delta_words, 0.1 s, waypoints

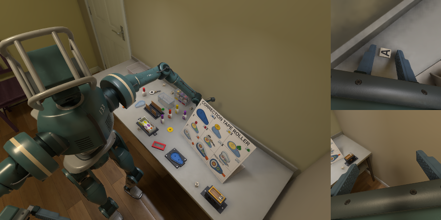R -240 467 38, 90 40 -17, -8 -22 -97, 110. L 327 991 861, 59 80 -9, -16 0 -99, 37. Base. Camera 1020, 0 73 68, 100 0 0

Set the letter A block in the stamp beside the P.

R right 0 L down 2 away 1 ccw 1 B501500500
